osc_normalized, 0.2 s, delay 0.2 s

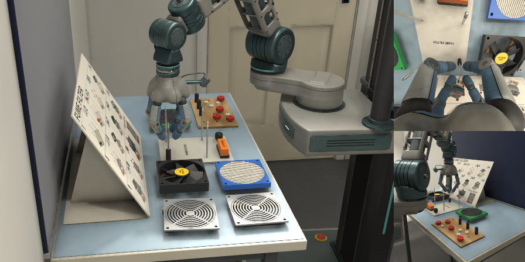R 523 178 95, 1 1 -100, 63 77 1, 28, tips 0 -24 157, 24 0 158, 0 24 158, -24 0 158. Base. Camera 564 1417 696, -8 -90 -44, -100 9 1

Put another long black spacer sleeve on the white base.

[-0.019, -0.033, 0.073, -0.001, -0.001, -0.005, 0.65, 0.000, 0.000, 0.000, 0.000, 0.000, 0.000, 0.000, 0.000, 0.000, 0.000, 0.000, 0.000, 0.000, 0.000, 0.000]
